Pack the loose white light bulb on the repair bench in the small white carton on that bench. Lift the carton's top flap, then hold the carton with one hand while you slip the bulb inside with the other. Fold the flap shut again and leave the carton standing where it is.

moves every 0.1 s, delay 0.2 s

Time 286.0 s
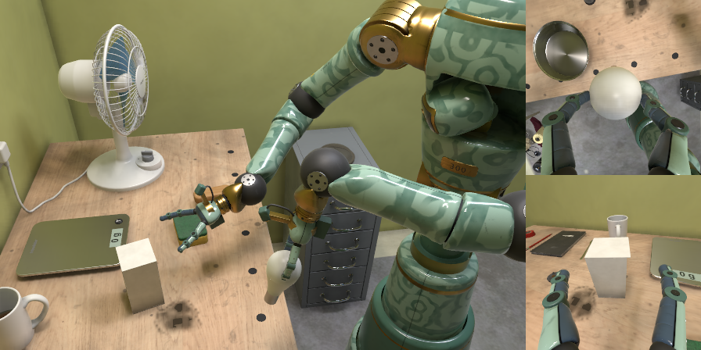C535 R458645410416524452451501587083t500450597i500550597e526609479 L510627373472596497510506599046t500531596i500474596e581590352

R489513485
R487515483501500500500
R488511483
R491505486
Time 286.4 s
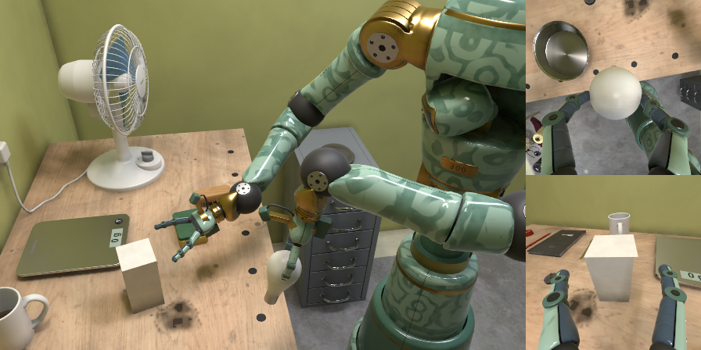C535 R455649406416524452451501587083t500450597i500550597e526613473 L510627373472596497510506599046t500531596i500474596e581590352

R494497490
R496491494
R498487497
R501484499
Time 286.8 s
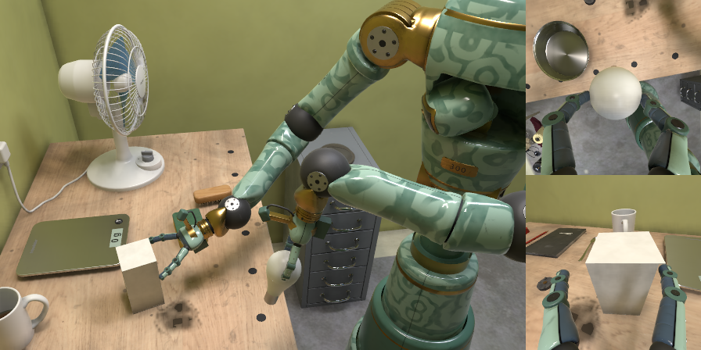C535 R450652400416525452451500587083t500450597i500550597e524615465 L510627373472596497510506599046t500531596i500474596e581590352

R503483499
R503485498
R503493497
R503501495
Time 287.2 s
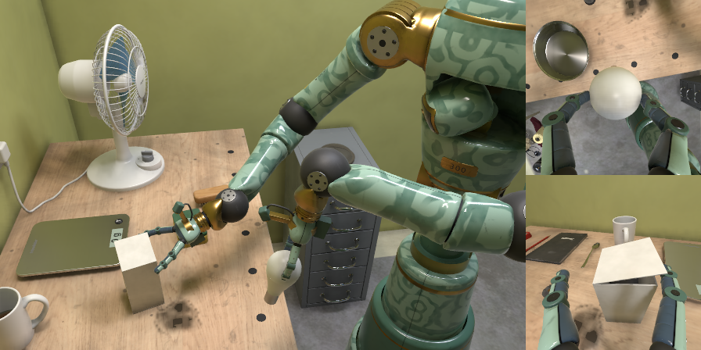C535 R450646399416525452451500587083t500450597i500550597e521612467 L510627373472596497510506599046t500531596i500474596e581590352

R504503494
R505500494
R504494495
R504487494
